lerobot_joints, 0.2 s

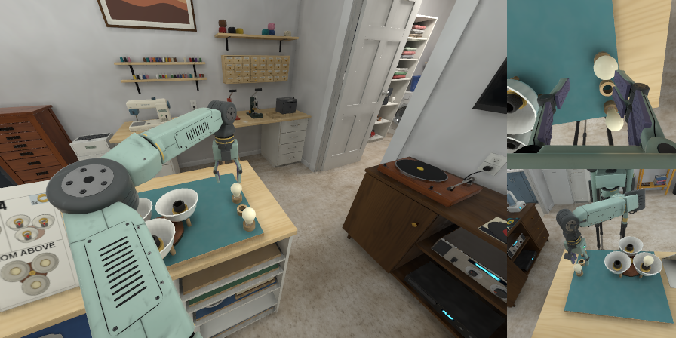R joints -30 113 87 80 67 97 -40, 773 -122 149, -1 0 -100, -20 -98 0, 66. Torso joints 618. Base. Camera 240 -31 529, 79 -29 -54, -34 -94 0
{"j1.pos": -30.3, "j2.pos": 113.4, "j3.pos": 87.4, "j4.pos": 79.7, "j5.pos": 66.8, "j6.pos": 97.1, "j7.pos": -40.0, "grip.pos": 55, "t1.pos": 617.9, "forward.pos": 0.0, "left.pos": 0.0, "turn_left.pos": 0.0}

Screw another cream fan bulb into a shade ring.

{"j1.pos": -26.8, "j2.pos": 112.6, "j3.pos": 88.4, "j4.pos": 78.7, "j5.pos": 67.7, "j6.pos": 95.8, "j7.pos": -55.0, "grip.pos": 55, "t1.pos": 618.4, "forward.pos": -0.1, "left.pos": 0.1, "turn_left.pos": 0.0}
